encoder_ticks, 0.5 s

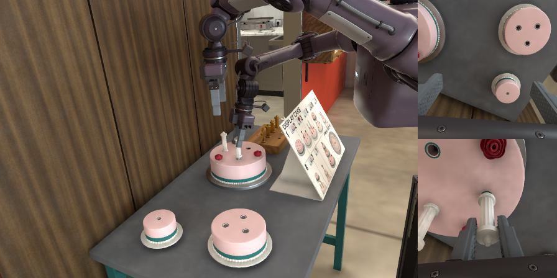R joints 61 61 -72 104 -70 -17 96, 496 -252 162, 22 13 -97, -50 87 0, 25. L joints 125 4 -113 77 -78 38 161, 512 -7 400, 0 0 -100, 0 100 0, 110. Torso joints 837. Base. Camera 372 892 696, 18 -90 -40, -98 -16 -10
2740,2739,1228,3227,1253,1849,3137,25,3467,2089,761,2928,1157,2481,3875,110,837,0,0,2048

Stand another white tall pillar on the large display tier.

2729,2731,1221,3214,1266,1839,3127,44,3467,2089,761,2928,1157,2481,3875,110,837,0,0,2048
